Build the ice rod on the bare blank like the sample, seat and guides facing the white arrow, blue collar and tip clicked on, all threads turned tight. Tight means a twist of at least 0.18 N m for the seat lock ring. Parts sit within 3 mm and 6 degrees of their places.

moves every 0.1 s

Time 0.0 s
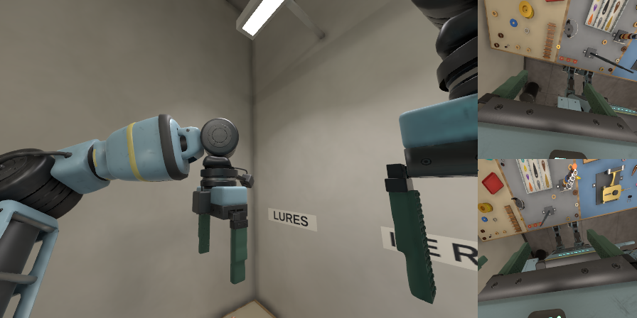C491 R542518270500600500558500419110e566501206 L492533326500600500558500419110e418500314 E555491

hold
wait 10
B499502498
B495506492
B491513483
B487519474
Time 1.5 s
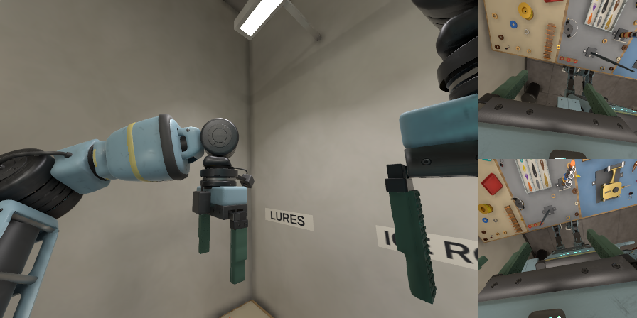C491 R542518270500600500558500419110e567501207 L492533326499600500558501419110e418500314 E555491

B483525467
B480530461
B478534456
B476536454
B476536453
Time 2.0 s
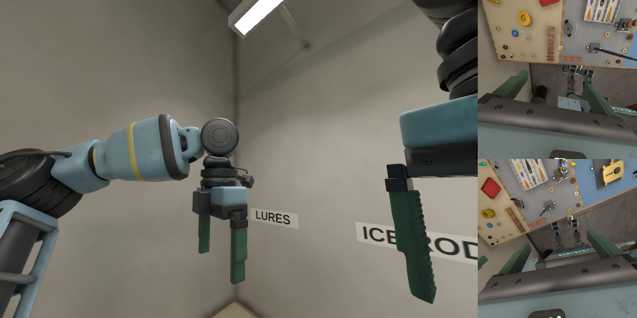C491 R542518270500600500558500419110e568501207 L492533326499600500558500419110e419500312 E555491

B477535453
B478534455
B479532458
B481528463
B484522470
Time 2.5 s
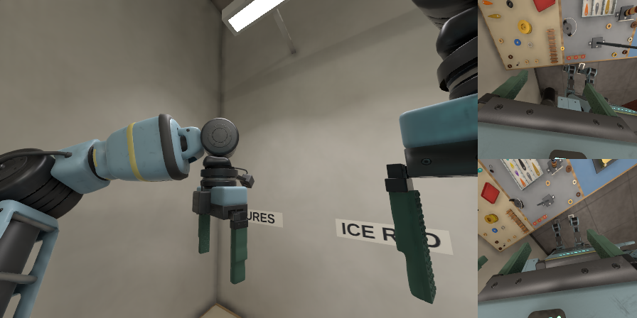C491 R542518270500600500558500419110e566501206 L492533326500600500558500419110e419500314 E555491

B488517478
B493510486
B498504494
hold
hold
